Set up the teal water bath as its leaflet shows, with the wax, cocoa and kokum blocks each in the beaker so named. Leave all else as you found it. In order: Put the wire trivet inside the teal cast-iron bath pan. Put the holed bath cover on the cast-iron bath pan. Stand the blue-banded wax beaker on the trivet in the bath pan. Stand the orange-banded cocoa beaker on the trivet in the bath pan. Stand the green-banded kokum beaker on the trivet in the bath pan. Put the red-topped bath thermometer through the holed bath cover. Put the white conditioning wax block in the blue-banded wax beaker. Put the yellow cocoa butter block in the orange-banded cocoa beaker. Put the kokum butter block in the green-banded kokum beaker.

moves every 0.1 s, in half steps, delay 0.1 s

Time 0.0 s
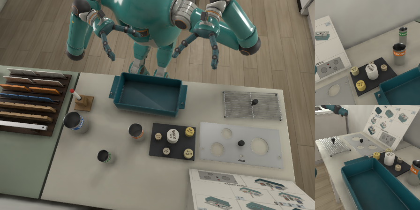C568 R460652377575522438438492422126t500425646i512574647m488574647e382706412 L525640349459531414417526549126t500575645i512426647m488426647e596680396

hold
R500494500 L500494500
R500480502e492476503 L502480502e494488494
R502464502498500500500e487458511 L502464504498500502500e493474492
R502452504e487444513 L500452504e494460494
R500448502500500502500e489440511 L502446504e496452496
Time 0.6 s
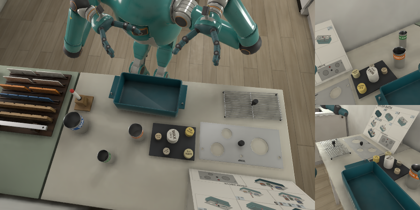C568 R460645378575521438438491422126t500425646i512574647m488574647e380697413 L525633350459529414416526548126t500575645i512426647m488426647e595675395

R500448502e491442513 L502446504498500500500e498450500
R502454502498500500500e493448520 L500454502e502456506
R502460502e493456524 L500460502e501460508
R500458502e495454524 L500458502e503458510
R500460500e494456528 L500460502e503460512
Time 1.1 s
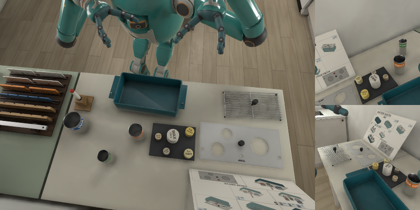C568 R460633378575521437438490422126t500425646i512574647m488574647e378686417 L526621351459528413416526548126t500575645i512426647m488426647e595664395

R500464500e494456532 L500462500500500500500e505460514
R500466500e496458536 L500464498e505460516
R498474496502500500500e495464544 L498472496502500500500e507464520
R496490494e495476548 L497490492504500498500e507474522
R495506492504500498500e496494532 L497504492504500498500
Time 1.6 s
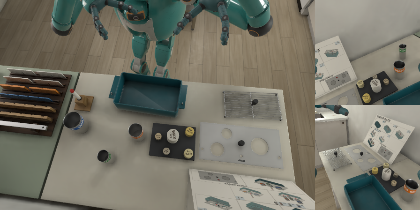C568 R460623378575521438438490422126t500425646i512574647m488574647e376672428 L525611350459529414416526548126t500575645i512426647m488426647e597652401

L496510494
hold
hold
R502494502
B501501502
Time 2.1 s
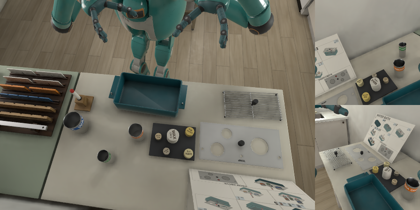C568 R460625377575522438438492422126t500425646i512574647m488574647e376673430 L525613349459531414417526549126t500575645i512426647m488426647e597652401

B505506509
B513513522
B520521535
B526528545
B529532551
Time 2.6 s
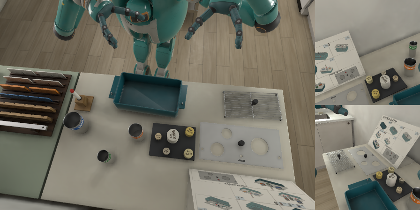C568 R473625366581522445446492416126t500425646i512574647m488574647e385673410 L541613344468531410412526540126t500575645i512426647m488426647e608652403

B530533553
B528531550
B524527543
B519520533
B511512521
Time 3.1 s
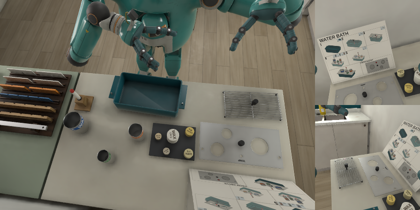C568 R503625347589522460461492408126t500425646i512574647m488574647e407673376 L573613338483531406407526525126t500575645i512426647m488426647e628652408

hold
hold
hold
hold
hold
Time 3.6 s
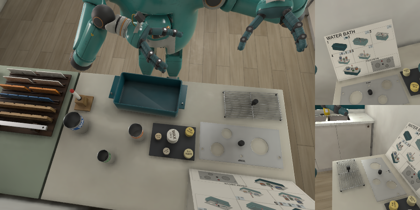C568 R504625348590522461462492408126t500425646i512574647m488574647e409673374 L574613339485531406406526524126t500575645i512426647m488426647e629652409

hold
hold
hold
R500500500 L500500500 E488507
E461522
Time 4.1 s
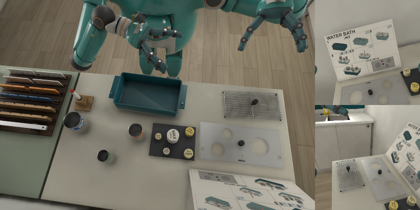C568 R504625347590522461462492408126t500425646i512574647m488574647e409673374 L574613339485531406406526523126t500575645i512426647m488426647e629652408

E429541
E407554
E403556
E422546
E452528
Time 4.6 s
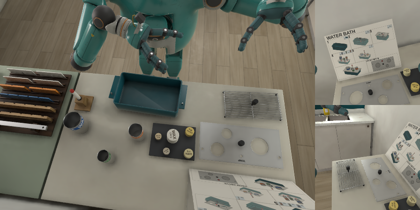C568 R504625347590522461462492408126t500425646i512574647m488574647e409673374 L574613339485531406406526524126t500575645i512426647m488426647e629652408

hold
hold
hold
hold
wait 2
R485500494 L506504499t500493500i500507500m500507500
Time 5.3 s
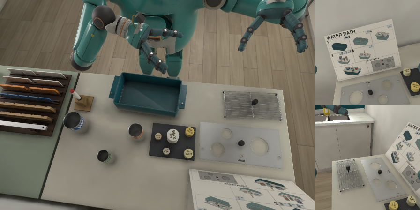C568 R504625347590522461462492408126t500425646i512574647m488574647e409673374 L574613339485531406406526524126t500575645i512426647m488426647e629652408

R467500485501502504500 L516514499502500500500t500488500i500512500m500512500
R443510475502504514500 L526538500510496500500t500489500i500511500m500511500
R425522466506508523500 L536564498518494499500t500491500i500511500m500511500
R412532462510512533500 L542582497528490497500t500493500i500511500m500511500
R408536461511514539500 L546590496538486500500t500494500i500511500m500511500
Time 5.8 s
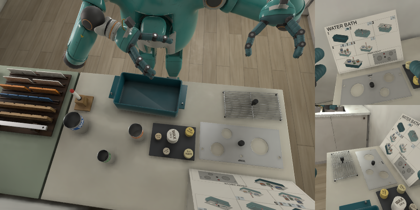C568 R490629341584534458459490409126t500425646i512574647m488574647e397668377 L581623338488539409406524523103t500561646i512441647m488441647e629661412

R408538461511516543500 L546592496541486501500t500494500i500511500m500511500
R410542461512516545500 L544594495541486501500t500494500i500511500m500511500
R412540460514516544500 L542596495543486501500t500493500i500511500m500511500e512482536
R410538459516516544500 L542594495543486503500t500492500i500511500m500511500e514474536
R410538459516516544500 L538596496541486505500t500491500i500512500m500512500
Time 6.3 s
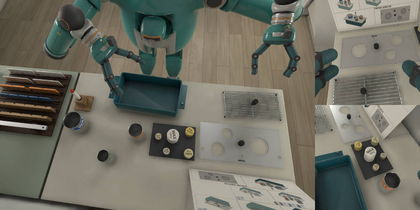C568 R468639332561564454453483414126t500425646i512574647m488574647e387657379 L592647337497568427403516519079t500553646i512456647m488456647e630661418

R410536461516516544500e477444508 L532598495540486507500t500491500i500511500m500511500
R410534459516516544500e475434510 L525600494540486507500t500491500i500505500m500505500
R410534459515516542500e478428512 L519602495540486507500t500491500i500504500m500504500
R407538457517516542500e485432509 L515604495534488508500t500489500
R408536459517514540500e496444503 L510598496526492508500t500493498i500508498m500508498
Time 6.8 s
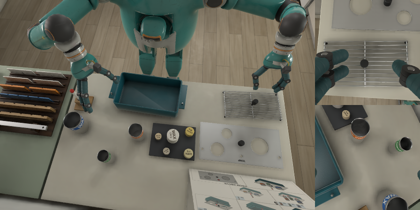C568 R440650320520590461448475418126t500425646i512574647m488574647e380637382 L601678337500592460400503509052t500538646i512469647m488469647e631658420

R410540461514512532500e500472500 L506584499515496504500t500497500i500501500m500501500
R417540464510508523500e498494502 L502560500504498501500t500498500i500499500m500499500
R434538471506504513500 L500530500
R456534481 L500508500
R478522492
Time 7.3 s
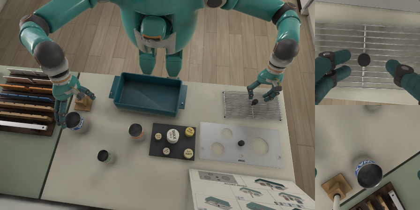C568 R419660311497595470448473419126t500425646i512574647m488574647e380634383 L602694337498595469400500506044t500532646i512471647m488471647e630662421

hold
hold
R502500500
L500504500t500495500i500504500m500504500
L502522498500498500500i500505500m500505500
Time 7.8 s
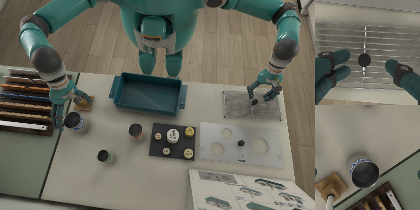C568 R417663310496595470448472419126t500425646i512574647m488574647e379636383 L602694337498595469400500506044t500531646i512470647m488470647e630662421

R500500500 L506540497t500495500i500505500m500505500
L506546497t500495500i500505500m500505500
L502542498t500495500i500505500m500505500
L500526500t500495500i500505500m500505500
Lt500495500i500505500m500505500
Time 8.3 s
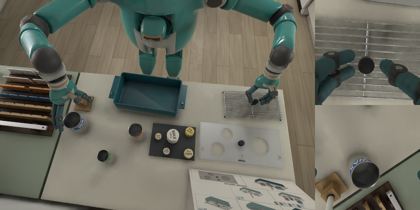C568 R417663310496595470448472419126t500425646i512574647m488574647e379636383 L603705336498595469400500505028t500523646i512478647m488478647e629666423

Lt500495500i500505500m500505500
Lt500495500i500505500m500505500
Lt500495500i500505500m500505500
Lt500495500i500505500m500501500
Lt500500499i500505500
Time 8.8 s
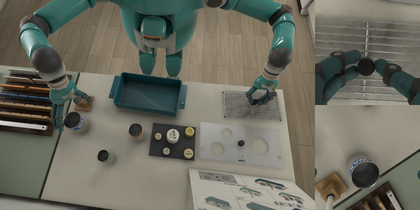C568 R417663310496595470448472419126t500425646i512574647m488574647e379636383 L603705337498595469400500505015t500517646i512485647m488483647e629666423

Lt500500499i500505500m500500499
Lt500492497i500504498m500507498
Lt500479491i500512494m500515494
Lt500474488i500516492m500519493
Lm500519492
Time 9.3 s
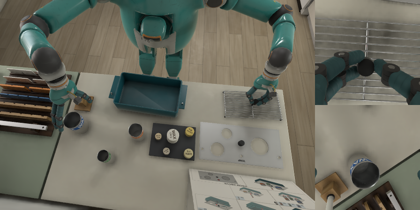C568 R417663310496595470448472419126t500425646i512574647m488574647e379636383 L603705337499595469400500505010t500514645i512489646m488484646e629666423

L500496500i500516493m500520492
L498472500i500516492m500521491
L492446501t500476487
L470426503i500516492m500522491
L448418507t500474486i500517492m500524490e502466463
L428426508500502500500t500471483i500520490m500526488
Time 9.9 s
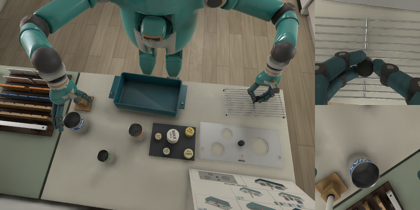C568 R417663310496595470448472419126t500425646i512574647m488574647e379636383 L599693337498595469400500505009t500513645i512490645m488484647e630660418

L412442509500504500500m500527487
L402456511502504500500
L398464511502504500500
L398472511500504500500
L398478509e475462427
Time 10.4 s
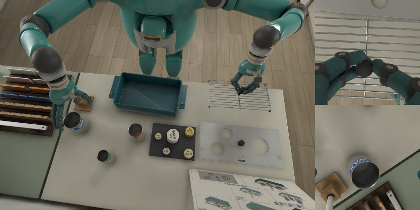C568 R417663310496595470448472419126t500425646i512574647m488574647e379636383 L577680339498595469400500507009t500512645i512490645m488483647e629649406

L398482509500504502500
L394484510e451490405
L390486511500504500500e440482401
L392486510498504500500e433470406
L390486511498504502500e426464413
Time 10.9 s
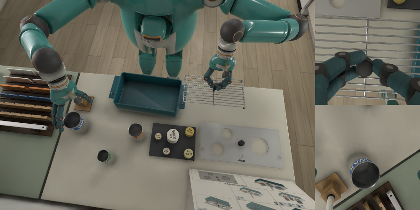C568 R417663309496595470448472419126t500425646i512574647m488574647e379636383 L546675342498595469401501510009t500512645i512490645m488483647e613641377

L392492510500504502500e419462418
L392490510498504500500e412456424
L392492510500504500500e405458431
L393494512500504502500e398464440
L391496513500504502500e396468449
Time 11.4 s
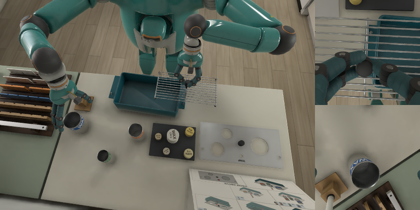C568 R417663310496595470448472419126t500425646i512574647m488574647e379636383 L519674345497595469401501513009t500512645i512490645m488483647e594633360

L393502512500504500500e393470457
L393506512e391482466
L396516512e396500473
L406524510500502502500m500528486
L432532508
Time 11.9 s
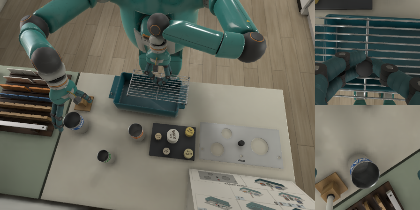C568 R417663310496595470448472419126t500425646i512574647m488574647e379636383 L488676348496595469401501515009t500512645i512490645m488483647e559628348

L460534505
L482524501
hold
L500500500
hold
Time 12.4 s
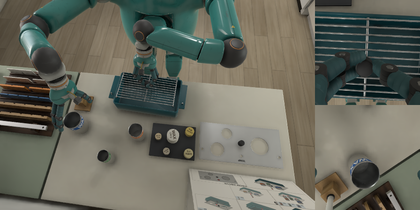C568 R417663310496595470448472419126t500425646i512574647m488574647e379636383 L480682349495595469401500516009t500512645i512490645m488483647e554631348

hold
L499504494503502495500
L498512486507504493500
L498518486507502493500
L501524492
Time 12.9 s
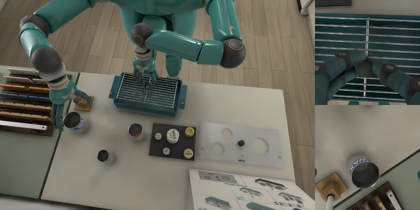C568 R417663310496595470448472419126t500425646i512574647m488574647e379636383 L479685347498596473402503518009t500512645i512490645m488483647e553632347

L500538498502502498500
L500552498
L500560500500500500500
L500560500
L498548500
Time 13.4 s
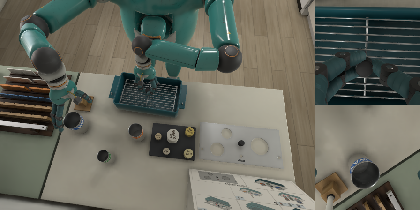C568 R417663310496595470448472419126t500425646i512574647m488574647e379636383 L480697346499596474402504518009t500512645i512490645m488483647e553638347

L498532500
L500518500
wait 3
Lt500484492i500511495m500517493
L500496500t500498500i500501500m500502500
Lt500501500i500499500m500499500
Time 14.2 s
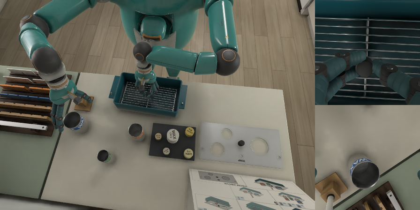C568 R417663310496595470448472419126t500425646i512574647m488574647e379636383 L479703346499596474402504518009t500513645i512490646m488483647e553643348

L500492500t500502500i500498500m500498500
L502474500t500503499i500497499m500497499
L507452495t500507500i500491500m500494500
L527446477502500500500t500515500i500484500m500487499
L548452459504502499500i500486501m500491500
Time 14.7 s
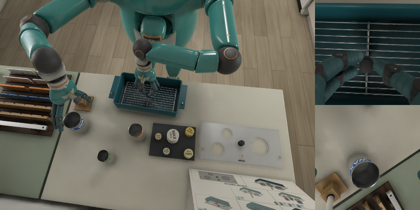C568 R417663310496595470448472419126t500425646i512574647m488574647e379636383 L481696345499596474402504519022t500519645i512483646m488477647e556638347

L567462442506504499500i500490501
L578472432506504499500t500503500m500499500
L583484427508506501500
L583490427508506501500
L585494425508506499500
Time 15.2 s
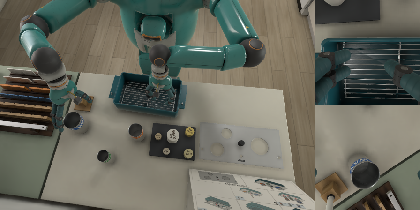C568 R417663310496595470448472419126t500425646i512574647m488574647e379636383 L500688329498598480403503523043t500530645i512471647m488470647e577634352

L585498425508506499500
L585502429510506498500
L588502432508506499500
L593502439508506499500
L598502447508506499500
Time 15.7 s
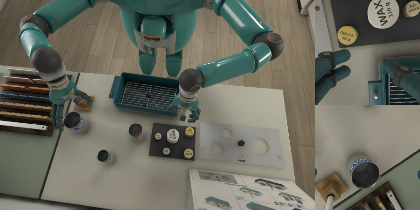C568 R417663310496595470448472419126t500425646i512574647m488574647e379636383 L522688311498599487404502527043t500530645i512471647m488470647e587634356

L602504458508506499500
L603504464508506499500
L606506466508506499500
L606508466508506499500
L604514466508506499500
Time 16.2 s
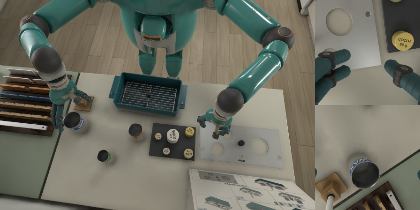C568 R417663310496595470448472419126t500425646i512574647m488574647e379636383 L553689299498600495406500533043t500530645i512471647m488470647e597634362

L604520466506506497500
L598532469504506497500
L588540471504504499500
L561548479
L534546488
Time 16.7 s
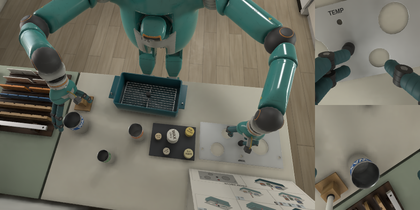C568 R417663310496595470448472419126t500425646i512574647m488574647e379636383 L577696292499600501407499537043t500530645i512471647m488470647e598637363

L513528496
hold
hold
L500500500
L502504500t500497500i500505500m500504500
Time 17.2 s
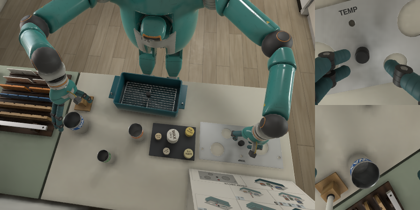C568 R417663310496595470448472419126t500425646i512574647m488574647e379636383 L582702290500600501407500537043t500530645i512471647m488470647e598640363

L508522501t500496500m500505500
L513540502498498500500t500496500i500505500m500505500
L510546500t500496500i500505500m500505500
L504540499t500496500i500505500m500505500
L500526500t500496500i500505500m500505500
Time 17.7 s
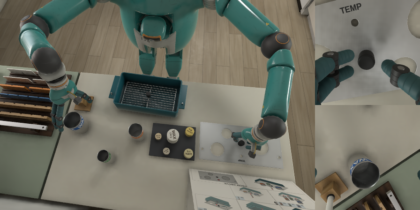C568 R417663310496595470448472419126t500425646i512574647m488574647e379636383 L584710290500600500407500536031t500525645i512477647m488476647e598644363

Lt500496501i500505500m500505500
Lt500496501i500505500m500505500
Lt500496500i500505500m500505500
Lt500494500i500505500m500505500
Lt500494500i500506500m500505500
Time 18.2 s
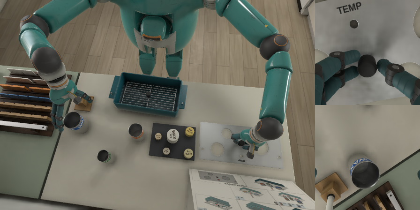C568 R417663310496595470448472419126t500425646i512574647m488574647e379636383 L584712290500600500407500537019t500520646i512484647m488483647e598645363

Lt500499500i500506500m500501500
Lt500493497i500504498m500505498
Lt500481491i500513494m500515494
Lt500475488i500517492m500519492
hold
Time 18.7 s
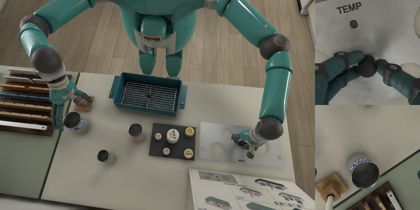C568 R417663310496595470448472419126t500425646i512574647m488574647e379636383 L584712290500600500407500537013t500517645i512488646m488485647e598645363

hold
L500472500t500476488i500517492m500519492
L496444503
L485416507t500474487i500519491m500521491
L470404517500502498500t500472485i500521490m500524489
L454406526t500469482i500523488m500526487
